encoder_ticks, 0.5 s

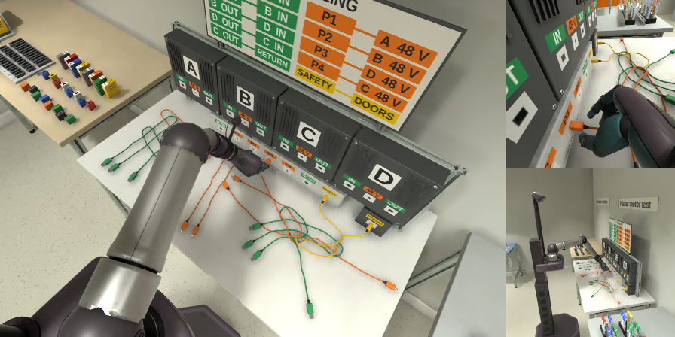R joints -22 84 12 56 101 -66 9, 699 139 869, 65 -10 -75, -15 -99 0, 15, tips 14 26 124, 15 69 126, 7 44 69, -10 40 62, -22 40 55. Torso joints 825. Base. Camera 155 -194 1760, 46 32 -83, 60 -80 3
1797,3003,2187,2683,3199,1295,2151,15,14,26,124,15,69,126,7,44,69,-10,40,62,-22,40,55,825,0,0,2048

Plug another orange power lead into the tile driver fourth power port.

1768,2879,2156,2945,3123,1369,2277,15,15,26,124,15,68,125,6,44,73,-10,40,66,-22,40,58,825,0,0,2048
